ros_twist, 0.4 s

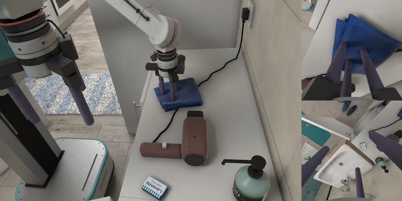R 565 -348 285, 0 0 -100, 0 100 0, 116. L 718 2 27, 0 0 -100, 60 80 0, 44. Camera 818 -636 563, -21 73 -65, 98 16 -13

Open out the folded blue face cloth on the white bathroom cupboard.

right_twist: {linear: {x: 0.000, y: 0.000, z: 0.000}, angular: {x: 0.00, y: 0.00, z: 0.00}}
right_gripper: {position: 0.116}
left_twist: {linear: {x: -0.014, y: -0.033, z: -0.005}, angular: {x: 0.01, y: 0.00, z: 0.72}}
left_gripper: {position: 0.045}
